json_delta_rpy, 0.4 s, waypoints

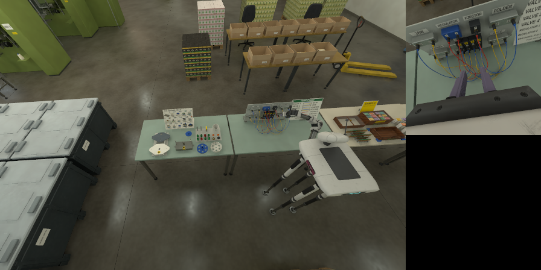R 702 123 400, 63 -2 -77, -3 -100 0, 31. Base. Camera -492 1138 1783, 59 -2 -81, -9 -100 -4

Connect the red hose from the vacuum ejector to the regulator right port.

{"done": true}
